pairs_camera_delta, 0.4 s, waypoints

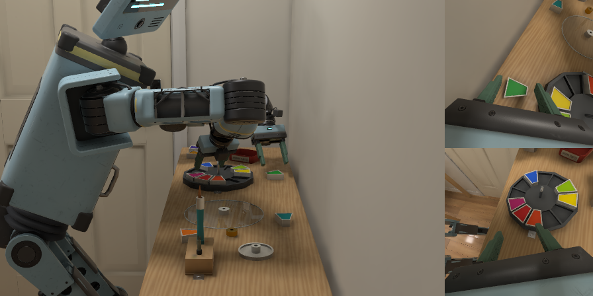R -38 47 1856, -26 59 76, 91 -12 40, 68. L 169 42 2021, 18 90 -41, -96 8 -26, 68. Base. Camera 621, 0 -97 -26

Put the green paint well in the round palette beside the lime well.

R: position x=+0 y=+0 z=+0 | L: position x=-1 y=+33 z=+9 | base forward=+0 left=+0 turn_left=+0.0
